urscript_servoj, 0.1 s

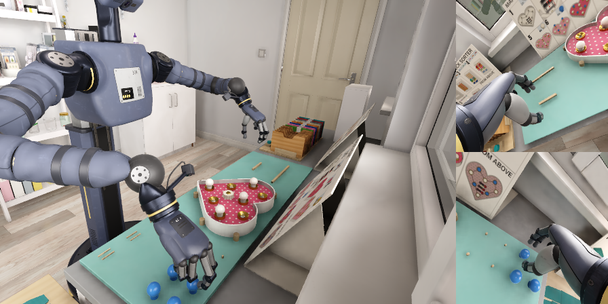R joints 55 61 -64 89 49 -56 44, 611 -391 65, 0 0 -100, 99 -17 0, 41, tips 15 19 125, 24 75 125, 6 75 125, -10 40 66, -21 39 60. L joints 54 61 -56 119 50 -72 45, 521 245 142, 0 0 -100, -99 16 0, 56, tips 15 -11 124, 24 -82 126, 6 -82 125, -10 -40 66, -22 -39 59. Torso joints 647. Base. Camera 804 -716 489, -35 85 -39, 92 40 6
servoj([0.9621, 1.0619, -1.1128, 1.5620, 0.8591, -0.9784, 0.7628]) # right
rq_move(145) # right
set_thumb([0.015, 0.019, 0.125]) # right
set_index([0.024, 0.075, 0.125]) # right
set_middle([0.006, 0.075, 0.125]) # right
set_ring([-0.010, 0.040, 0.066]) # right
set_little([-0.021, 0.039, 0.060]) # right
servoj([0.9364, 1.0664, -0.9767, 2.0840, 0.8813, -1.2589, 0.7790]) # left
rq_move(106) # left
set_thumb([0.015, -0.011, 0.124]) # left
set_index([0.024, -0.082, 0.126]) # left
set_middle([0.006, -0.082, 0.125]) # left
set_ring([-0.010, -0.040, 0.066]) # left
set_little([-0.022, -0.039, 0.059]) # left
set_torso([0.647])
set_base([0.000, 0.000, 0.0000])

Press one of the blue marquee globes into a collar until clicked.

servoj([0.9415, 1.0464, -1.1173, 1.5370, 0.8392, -0.9491, 0.7681]) # right
rq_move(165) # right
set_thumb([0.015, 0.024, 0.125]) # right
set_index([0.024, 0.070, 0.125]) # right
set_middle([0.007, 0.070, 0.125]) # right
set_ring([-0.010, 0.041, 0.066]) # right
set_little([-0.021, 0.039, 0.059]) # right
rq_move(107) # left
set_ring([-0.010, -0.041, 0.066]) # left
set_little([-0.021, -0.039, 0.059]) # left
set_base([0.000, 0.000, 0.0003])
